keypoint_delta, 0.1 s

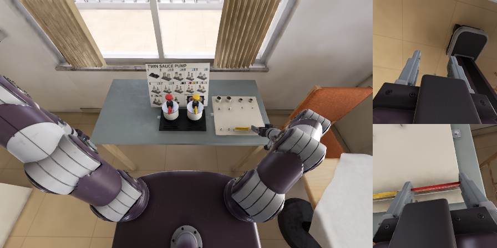R 481 832 487, -1 71 70, 100 1 0, 89. L -465 653 264, 1 100 -1, 100 -1 2, 54. Base. Head 0 58. Camera 868, 0 85 53, 100 0 0

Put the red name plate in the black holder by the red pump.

R499482498510500499491499499 L500500500500500500500500500 B500500500
